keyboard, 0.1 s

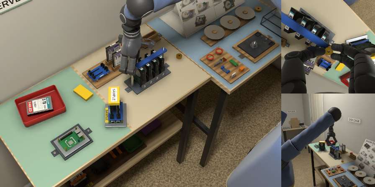R -29 1043 935, 0 100 0, -30 0 -95, 14, tips 0 -19 158, 15 17 159, -15 18 159. Camera 1170, 0 79 61, 100 0 0

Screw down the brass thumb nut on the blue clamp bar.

> e11 x14
